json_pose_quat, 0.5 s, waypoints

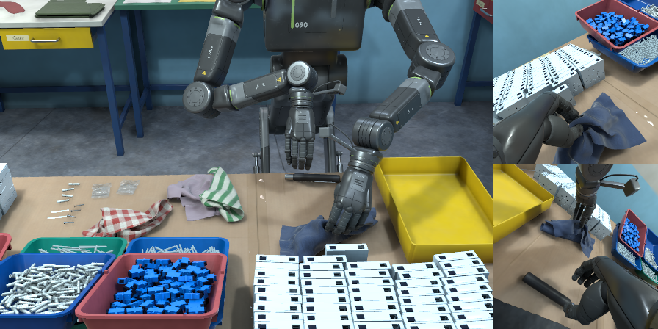R 379 -51 73, 1 0 -100, 100 -10 1, 44, tips 15 18 124, 21 76 125, 4 76 125, -12 77 122, -27 79 109. L 644 -23 65, -5 -30 -95, -98 18 0, 0, tips 16 -43 123, 21 -57 125, 4 -56 125, -13 -52 122, -27 -53 110. Base. Camera 1562 -225 808, -85 1 -53, 2 100 -1
{"right": {"position": [0.379, -0.051, 0.073], "rotation": [0.003, 0.741, 0.671, 0.005], "gripper": 0.044, "thumb": [0.015, 0.018, 0.124], "index": [0.021, 0.076, 0.125], "middle": [0.004, 0.076, 0.125], "ring": [-0.012, 0.077, 0.122], "little": [-0.027, 0.079, 0.109]}, "left": {"position": [0.644, -0.023, 0.065], "rotation": [0.118, 0.632, -0.759, 0.101], "gripper": 0.000, "thumb": [0.016, -0.043, 0.123], "index": [0.021, -0.057, 0.125], "middle": [0.004, -0.056, 0.125], "ring": [-0.013, -0.052, 0.122], "little": [-0.027, -0.053, 0.110]}, "base": [0.000, 0.000, 0.000]}

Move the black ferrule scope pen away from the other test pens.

{"right": {"position": [0.374, -0.030, 0.063], "rotation": [0.002, 0.742, 0.671, 0.005], "ring": [-0.012, 0.076, 0.122], "little": [-0.027, 0.078, 0.109]}, "left": {"rotation": [0.116, 0.632, -0.759, 0.103], "thumb": [0.016, -0.053, 0.118], "index": [0.021, -0.048, 0.122], "middle": [0.005, -0.052, 0.123], "ring": [-0.013, -0.053, 0.122], "little": [-0.028, -0.054, 0.110]}}
